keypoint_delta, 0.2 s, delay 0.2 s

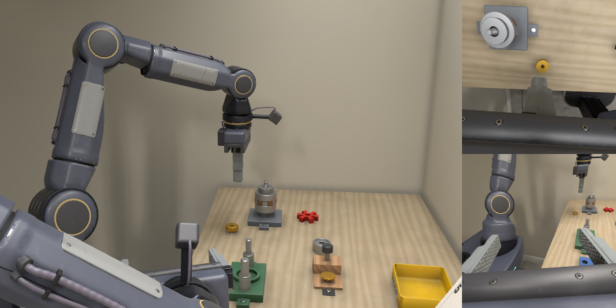R -83 356 669, -22 12 97, 97 -2 23, 110. L 16 420 1221, 1 100 0, -16 0 -99, 0. Base. Camera 560, 0 29 96, 100 0 0

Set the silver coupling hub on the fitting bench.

R500500500 L513509544551492452568492524 B500500500
